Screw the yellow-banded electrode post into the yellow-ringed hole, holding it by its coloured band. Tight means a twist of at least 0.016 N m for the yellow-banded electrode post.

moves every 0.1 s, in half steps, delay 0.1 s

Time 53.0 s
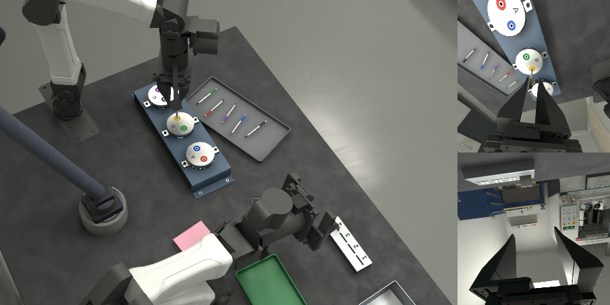C557 R559797406580527554443506582075 L480800473502600503401502513020

hold
L502500500
hold
hold
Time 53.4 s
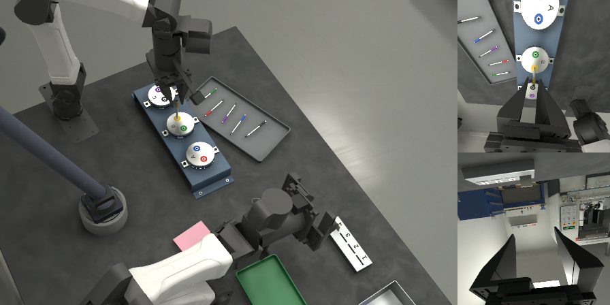C557 R559797406580527554443506582075 L481800474502600503403503476020

L495498497500538502480
L495498497499588504500
L495498497501634504500
L497498497501670506500
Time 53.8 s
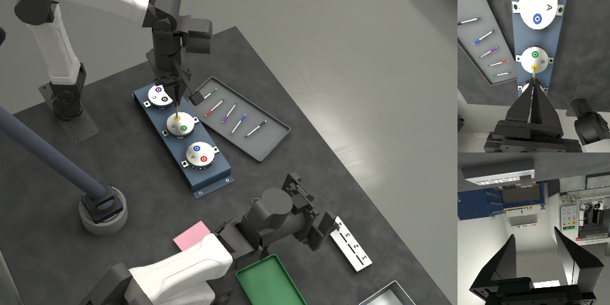C557 R559797406580527554443506582075 L481800474502600503401503484004

L497498497501690506500
L497498497501702506500
L497498495499706506500
L496500493501710506500
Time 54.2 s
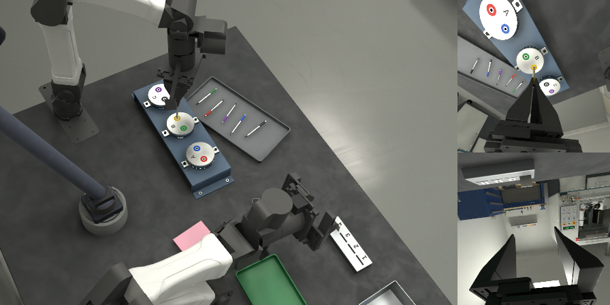C557 R559797406580527554443506582075 L481800474501600504414499551004

L494500492500712508500
L492500490500712510500
L490500489499712512500
L488500489501710515500
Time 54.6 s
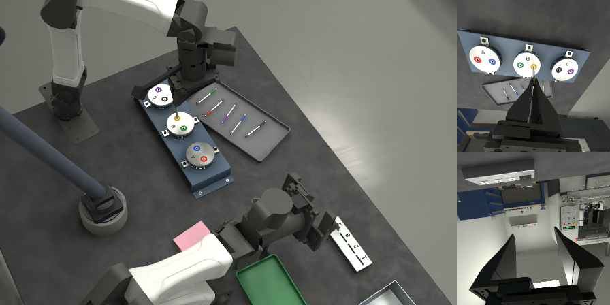C557 R559797406580527554443506582075 L482800475505600506480496598004

L488502489502710517500
L486502488504708517500
L482502489504708519500
L480502491506708518500
